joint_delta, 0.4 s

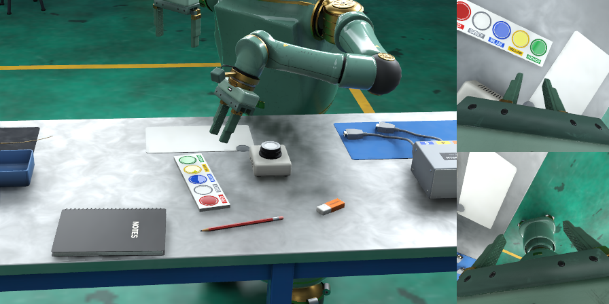R joints 139 19 -93 99 -97 114 -138, 462 -39 200, 0 0 -100, 0 -100 0, 110. L joints 100 53 -75 111 103 -95 63, 596 215 61, 39 -16 -91, -39 -92 0, 38. Torso joints 166. Camera 1820 1204 839, -70 -55 -46, -63 78 3

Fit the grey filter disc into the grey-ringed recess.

L458580497626474533519500
